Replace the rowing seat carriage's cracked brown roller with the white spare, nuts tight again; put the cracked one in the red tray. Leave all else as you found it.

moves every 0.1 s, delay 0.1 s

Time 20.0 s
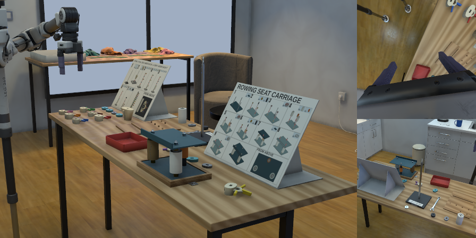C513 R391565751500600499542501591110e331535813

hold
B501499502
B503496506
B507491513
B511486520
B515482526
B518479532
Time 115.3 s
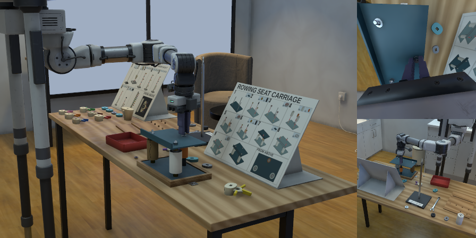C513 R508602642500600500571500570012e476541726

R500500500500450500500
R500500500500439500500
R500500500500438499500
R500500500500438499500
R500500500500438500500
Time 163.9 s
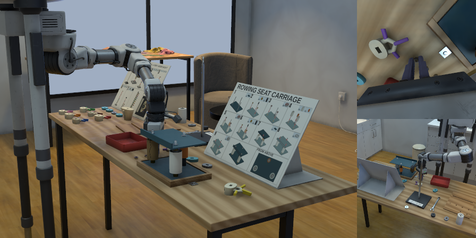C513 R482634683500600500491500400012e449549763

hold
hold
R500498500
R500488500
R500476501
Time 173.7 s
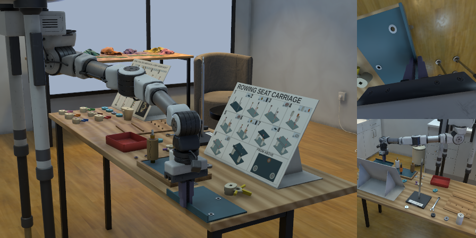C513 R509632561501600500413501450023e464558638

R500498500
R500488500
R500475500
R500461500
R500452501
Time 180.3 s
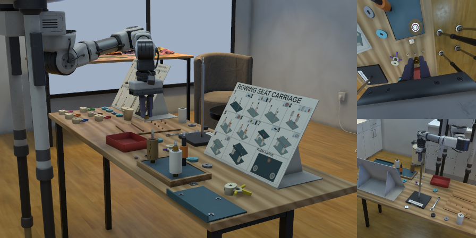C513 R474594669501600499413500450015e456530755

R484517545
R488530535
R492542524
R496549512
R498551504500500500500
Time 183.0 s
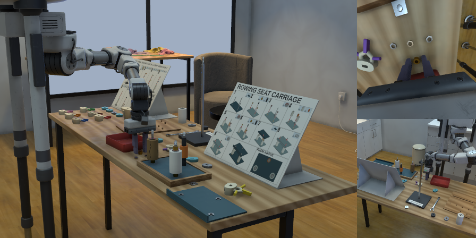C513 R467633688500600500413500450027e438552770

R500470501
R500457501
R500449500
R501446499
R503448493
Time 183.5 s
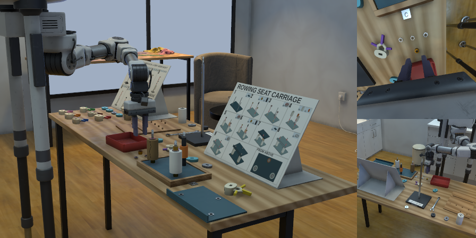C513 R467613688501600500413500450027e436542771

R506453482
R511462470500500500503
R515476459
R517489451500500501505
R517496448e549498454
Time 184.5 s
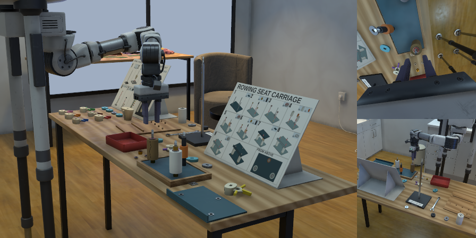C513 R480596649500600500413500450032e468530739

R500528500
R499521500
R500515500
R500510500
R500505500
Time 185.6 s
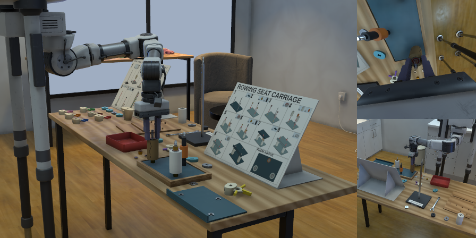C513 R481609649500600500413500450021e470536737

R499501500
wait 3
R499496500
R499490500
R499482500
R499477500
R499477500
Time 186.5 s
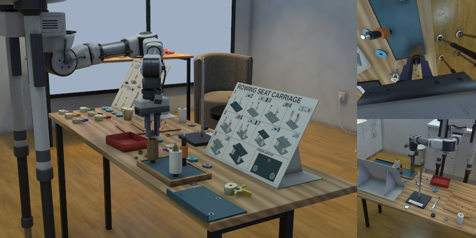C513 R481605649501600500413500450021e470534737

R500481500
R500489500
hold
hold
hold
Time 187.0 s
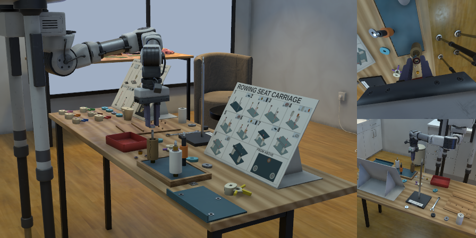C513 R481597649500600500413500450021e469530737

R499493509
R498488520
R497490535
R496496548e468503541
R495499554
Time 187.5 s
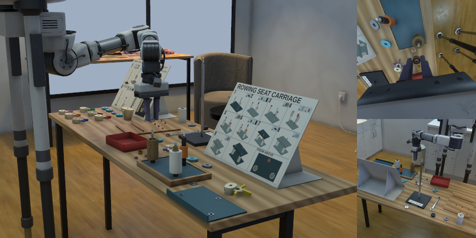C513 R480594659500600500413500450021e464529745

R495501555
R495506554
R495513551
R496526542
R497539531
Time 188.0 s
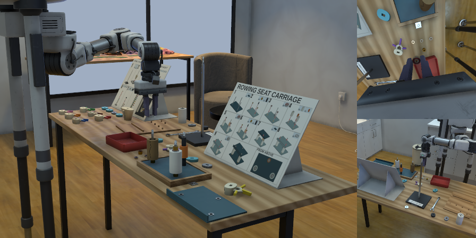C513 R477600689500600500413500450021e437534770

R498549517500500500500
R499552506e499529503
R500551500e505530500
R501545499
R500533499
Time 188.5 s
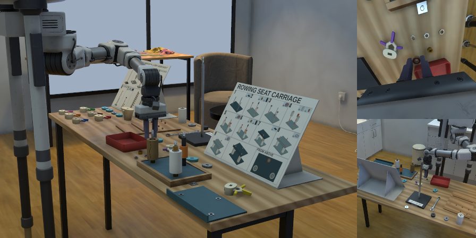C513 R477623694500600500413500450021e435545772

R500521500
R500514500
R500511500
R499507500
hold
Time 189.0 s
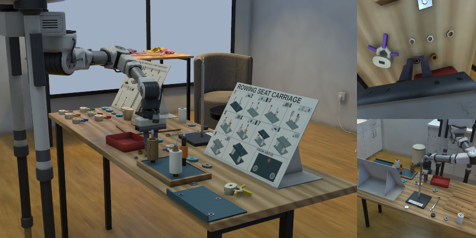C513 R477633694500600500413500450021e437552771

hold
R500501500500500500512
hold
hold
hold
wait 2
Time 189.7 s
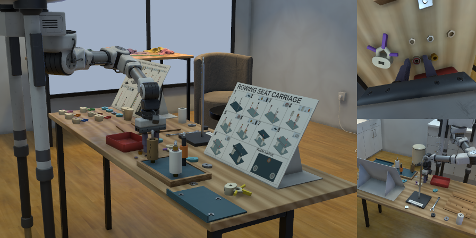C513 R477634694501600500413501450033e437552771

R500492500
R500480500
R500465500
R500454501
R500448500
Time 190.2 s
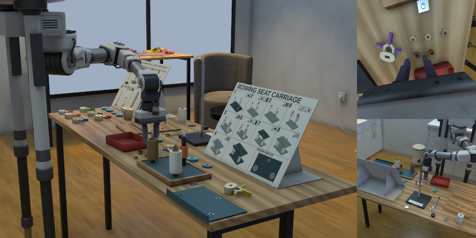C513 R477623694501600500413501450033e436548772

R500446498
R501449490500500501504e505478495
R502455478
R503466464500500500512
R505479454
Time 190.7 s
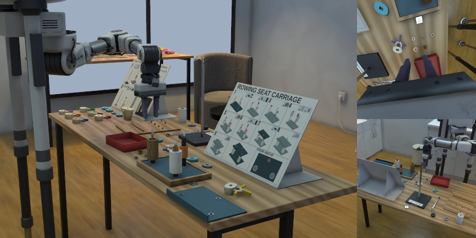C513 R477596685501600500413500450035e441532767

R505491448500500500517
R505497446
R505500445500500500506
R505501445
R504509455
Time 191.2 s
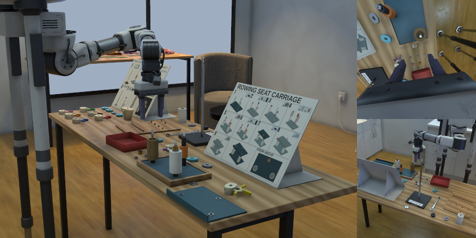C513 R480594657500600500413500450058e464529745

R502522471
R501531487
R500532496
R500529499499500500503
R500527500
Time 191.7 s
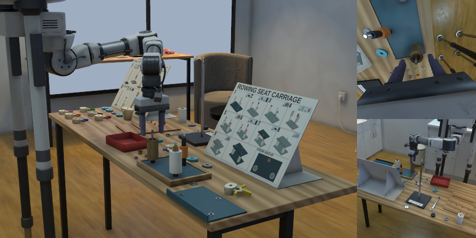C513 R481606649500600500413500450058e470534737

R500522500500500500500
R500516500
R500509500
R500504500
R500501500
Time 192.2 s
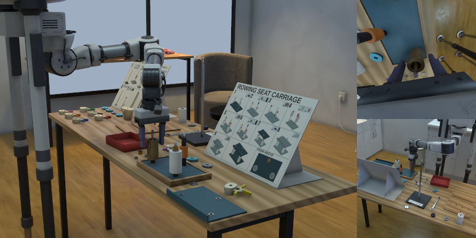C513 R481615649500600500413500450061e471539736

hold
R500500500500500500469
hold
hold
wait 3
R499500500
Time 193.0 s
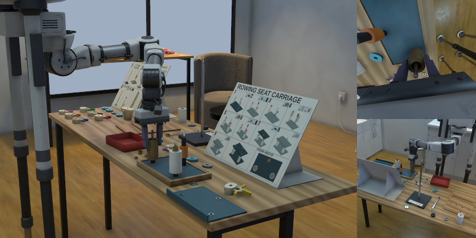C513 R481615649501600500413500450039e471539736

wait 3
R499495500
R499488500
R499479500
R500472500
R500468500
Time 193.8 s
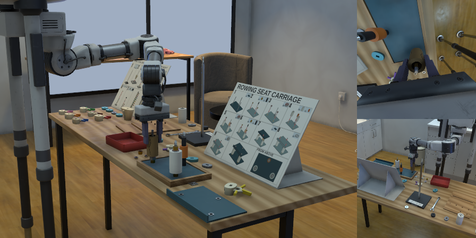C513 R481611649500600500414500450040e471537737

R500466500
R500466500
R500467500e496486502
R500472500e497490501
R500478501e498493499
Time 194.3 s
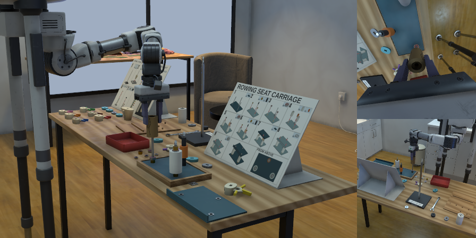C513 R481593649500600499413500450040e468528738

R500488500e499495500
hold
hold
hold
R498493507
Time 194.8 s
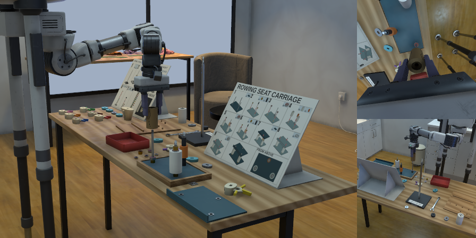C513 R481587649500600500413500450040e468526738

R496487516
R491489530
R487496542
R486500548
R485500549
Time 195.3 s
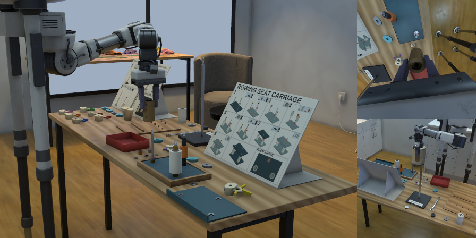C513 R476584665501600499413500450040e456525753

R485500548
R485500548e454511537
R485500549
R485500549
R485502548
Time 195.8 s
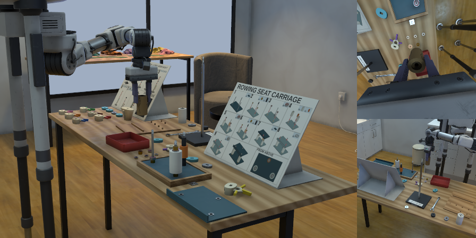C513 R468584689500600499413500450040e436530770

R486507546
R489519539
R491532530
R495541517
R498543506
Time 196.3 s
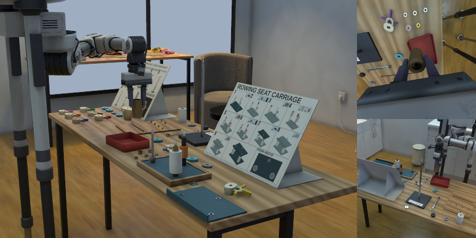C513 R462596709500600500413500450040e408541781

R499536500e500521501
R500525499
R500512499
hold
hold
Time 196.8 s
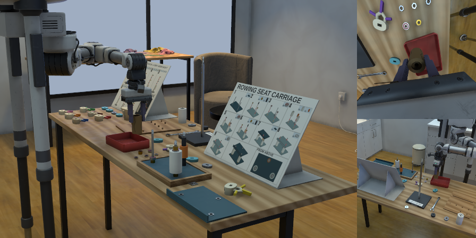C513 R462608710500600500413500450040e408547781

hold
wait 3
R500510500
R500521499
R499526498
R499524499
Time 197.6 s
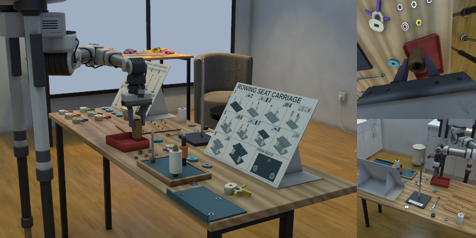C513 R462614709500600500413500450040e408549781

R500518500
R500512500
R500509500
R500508500
R500505500499500500500
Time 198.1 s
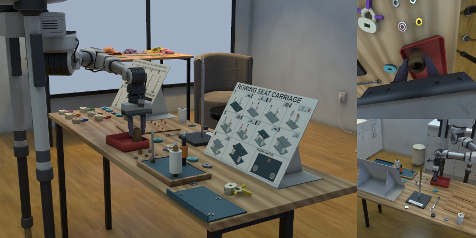C513 R462623709500600500413500450040e409554781

hold
hold
R500500500
hold
hold
hold
R500500500500500500512
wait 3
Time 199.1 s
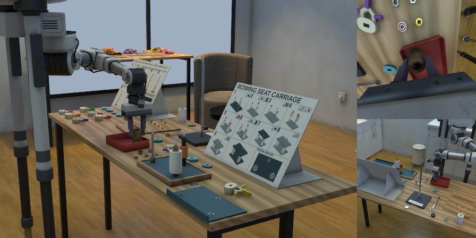C513 R462622709500600500413500450040e408554781

hold
hold
hold
R500490500
R500477500
R500463501
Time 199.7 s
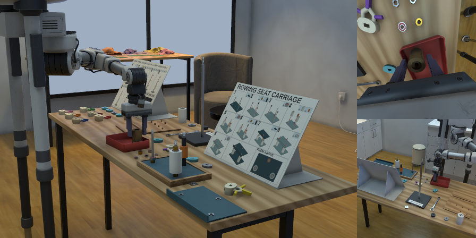C513 R462620709500600500413500450052e408552781

R501453504
R505453514
R510458525e484483501
R516472537
R520486546500500500503
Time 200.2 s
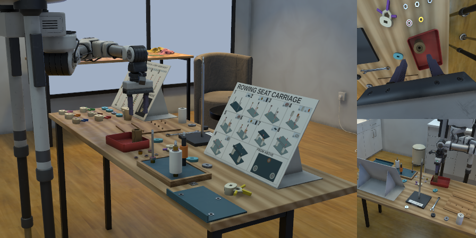C513 R464599715501600499413500450052e404542782

R522495550
R522498551
R522500551
R522501551
R522501551501500500500
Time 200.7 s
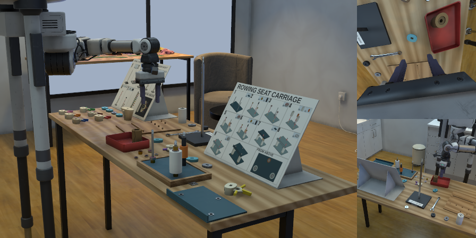C513 R475595740500600499413500450055e395542783

R521501551
R521501551e506504500
R522501551501500500503
R522501550
R522501550
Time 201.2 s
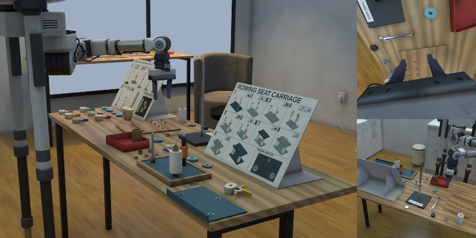C513 R487595770500600499413500450055e399543782

R522500551500499500500
R523500551
R523501550
R522501550
R522502551501500500503
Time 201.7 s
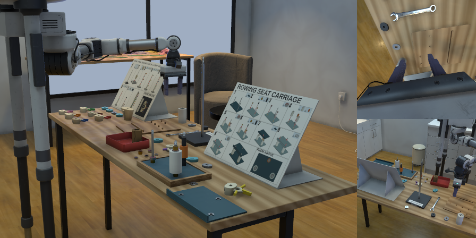C513 R497595794500600499414499450058e408543781

R522504550
R519518540
R513534526
R507538513
R503531505
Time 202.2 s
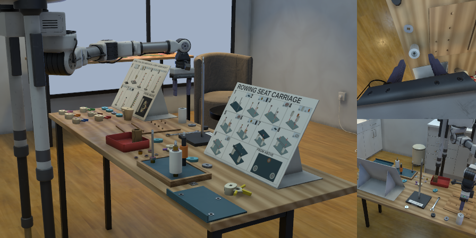C513 R506602816500600499414499450061e426546776

R501518501
hold
R501501499
hold
hold
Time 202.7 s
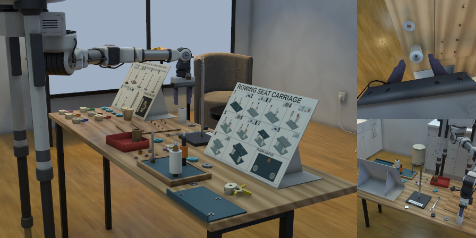C513 R507611817500600500414500450061e427550776

hold
hold
R499509501
R499518503
R499522503
R500520501
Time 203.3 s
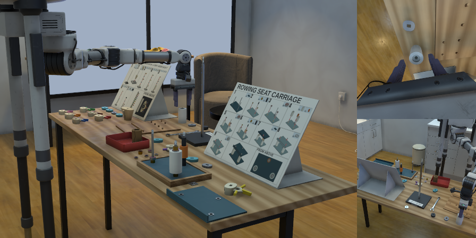C513 R507615818500600500414500450061e427553775

R499518500
R500516500
R500509500
R500504500
hold
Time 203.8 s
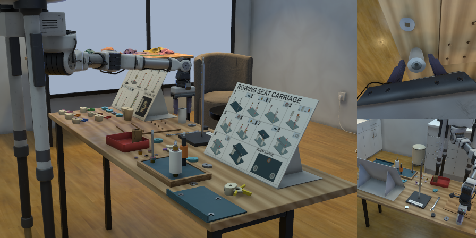C513 R507623818500600500414500450061e428556775

R500500500500500500469
hold
hold
hold
hold
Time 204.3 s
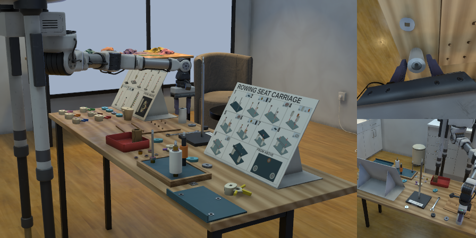C513 R507623818500600500414500450044e428556775

hold
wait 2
R500486500
R500471500
R499455501
R499448500
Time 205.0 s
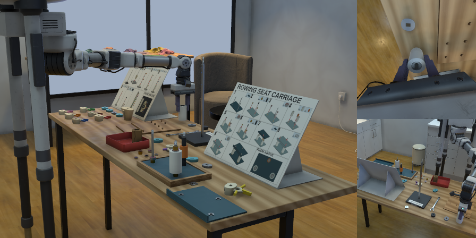C513 R507617818500600500414500450040e427553776

R500444498
R499445493
R496451480
R493461467e480485506
R492476455
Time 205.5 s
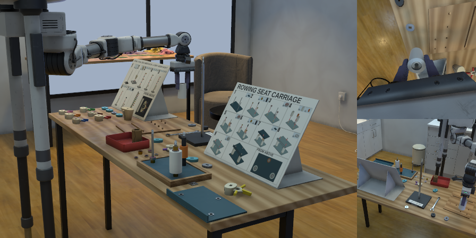C513 R505588812500600500414500450040e421538777

R491489448
R490497445
R490499444
R490500444
R490500443
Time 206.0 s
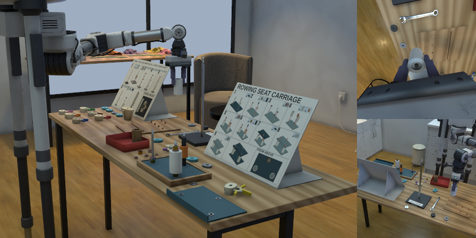C513 R501583788500600500414500450040e412537780

R490500444500500500500
R490500443
R490500444
R491500444
R491500444
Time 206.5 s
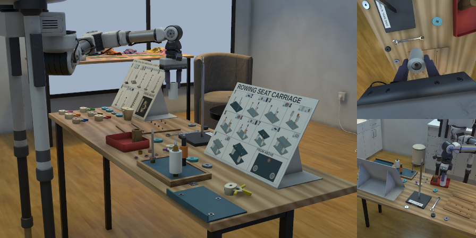C513 R496583758500600501414500450040e410536780

R491500443
R491500444
R490500444
R490500444
R491500445
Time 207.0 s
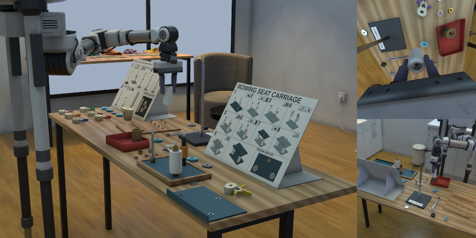C513 R491583729500600500414500450040e417533778

R491500445
R490500445
R490499445
R491499445
R491499445500500499500
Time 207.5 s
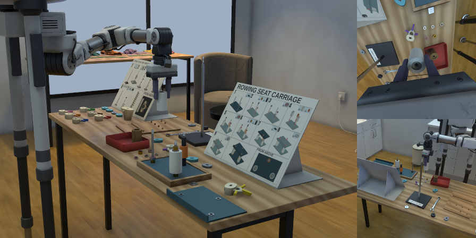C513 R486583696500600500414500450040e437528769

R491500445e539495473
R490500445
R491500445
R491500448
R492500452
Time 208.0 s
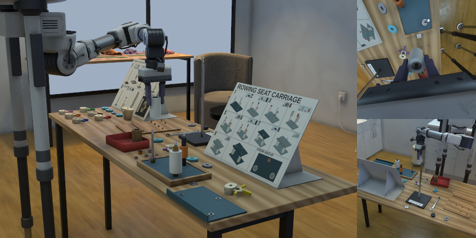C513 R482583670500600501414501450040e454525755

R494499465
R496499478
R498500490
hold
hold
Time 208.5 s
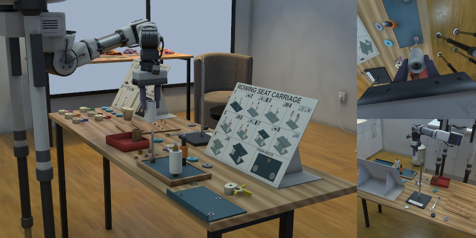C513 R479583654500600500414500450040e464523742

hold
R500499500
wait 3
R502507493
R504514486
R503516486
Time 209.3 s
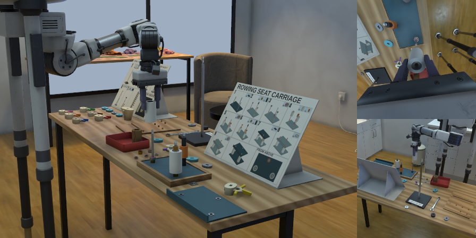C513 R479584653500600500414500450040e465523741

R502514491
R501511497
R500508499
R500504500
R500502500
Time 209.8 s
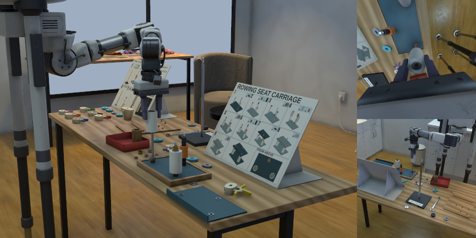C513 R480591649500600500414500450040e468526737

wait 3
R499502501
R499502500
hold
R499502499
R500502499
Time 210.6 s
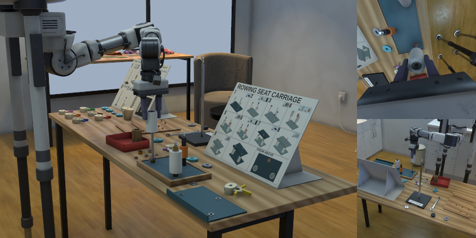C513 R480591649501600500414501450040e468526737

R501502499
hold
R501502501
hold
R500502502
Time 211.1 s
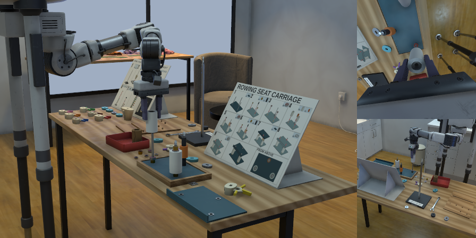C513 R480591648500600500414500450040e468526737

hold
R500502501
R500502500
hold
hold
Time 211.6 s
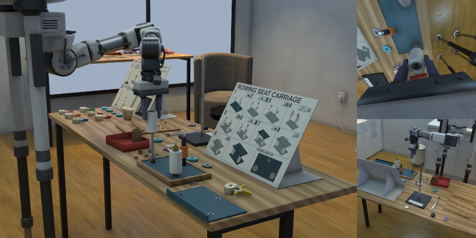C513 R480591648500600500414500450040e468526737

hold
R500502501
R499502502
R499502501
R498502500
R499502499
R500502498
